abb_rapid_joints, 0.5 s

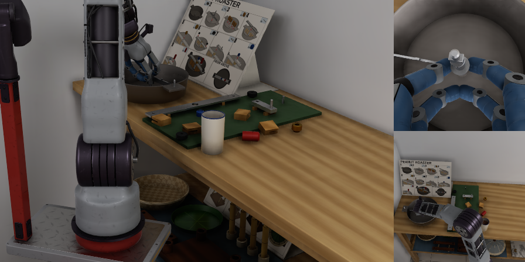R joints -17 10 112 -29 37 150, 872 95 65, 48 -16 -86, -38 -92 -4, 14, tips 18 -14 146, 18 16 146, -18 5 142, -18 -5 142. Torso joints 173. Camera -901 -531 656, 89 23 -38, 26 -97 2
MoveAbsJ [-17.2,9.9,111.6,-29.1,36.7,150.3], vmax, fine, tool0;
g_MoveTo 14.2;
Set_thumb [17.7,-14.0,146.4];
Set_index [18.4,16.2,146.2];
Set_middle [-18.4,4.6,142.3];
Set_ring [-18.4,-5.0,142.2];
Set_torso [173.3];

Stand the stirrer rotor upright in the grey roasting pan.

MoveAbsJ [-17.2,11.1,113.4,-31.3,34.2,152.9], vmax, fine, tool0;
g_MoveTo 0.4;
Set_thumb [18.0,15.0,130.4];
Set_index [18.4,-23.7,122.2];
Set_middle [-18.4,-22.4,124.3];
Set_ring [-18.4,22.0,124.2];
